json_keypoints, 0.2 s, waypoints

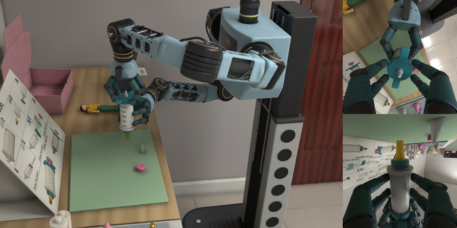R 468 98 122, 58 82 0, -82 58 0, 36, tips 19 -25 130, 19 27 131, -19 26 131, -19 -25 131. L 474 109 199, -2 -3 -100, -87 49 0, 46, tips 19 31 131, 19 -31 131, -19 -31 130, -19 31 131. Base. Camera 564 1358 851, -16 -85 -50, -98 18 2
{"right": {"points": [398.7, -0.3, 122.2, 490.5, 81.9, 122.1, 445.0, 113.9, 122.1], "thumb": [18.7, -25.3, 130.1], "index": [18.6, 26.6, 130.8], "middle": [-18.6, 26.4, 130.7], "ring": [-18.6, -25.3, 130.7]}, "left": {"points": [475.9, 112.1, 318.6, 445.1, 124.7, 198.7, 502.5, 92.9, 198.6], "thumb": [18.6, 30.8, 130.7], "index": [18.6, -31.0, 130.9], "middle": [-18.6, -31.4, 130.4], "ring": [-18.6, 31.4, 130.7]}, "base": [0.0, 0.0, 0.000]}

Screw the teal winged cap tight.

{"right": {"points": [398.8, -0.3, 122.2, 484.5, 86.1, 122.2, 451.1, 109.6, 122.2], "thumb": [18.7, 2.0, 119.8], "index": [16.6, -18.3, 104.8], "middle": [-20.6, -18.6, 103.7], "ring": [-20.6, 17.9, 105.7]}, "left": {"points": [475.9, 112.2, 318.6, 451.5, 121.3, 198.7, 496.2, 96.5, 198.6], "thumb": [18.6, 19.9, 130.7], "index": [18.6, -19.0, 130.9], "middle": [-18.6, -20.4, 130.4], "ring": [-18.6, 20.4, 130.7]}, "base": [0.0, -0.1, 0.000]}
